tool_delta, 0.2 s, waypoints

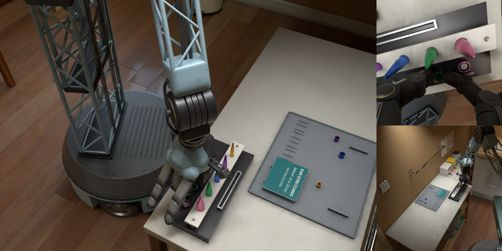R 10 817 528, 2 100 0, -73 2 -69, 13, tips 0 -20 175, 30 106 171, 0 17 177, -30 111 169. Base. Camera 881, 0 75 66, 100 0 0

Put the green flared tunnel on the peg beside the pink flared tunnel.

R501501505501501500487t500503499i500500500m500497499r500504497 B500500500
